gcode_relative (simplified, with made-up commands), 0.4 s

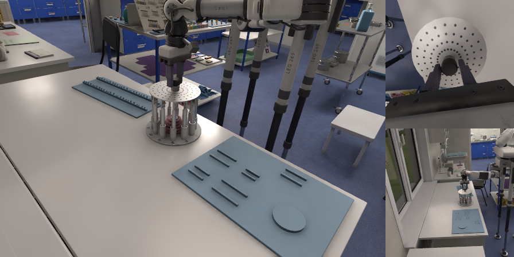R 617 -26 195, 0 1 -100, 99 14 0, 39. Base. Camera 1184 569 529, -64 -56 -53, -69 72 7

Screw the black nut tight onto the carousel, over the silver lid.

G91 G1 X0.0 Y0.0 Z0.0 A0.0 B0.0 C0.2 S0.0
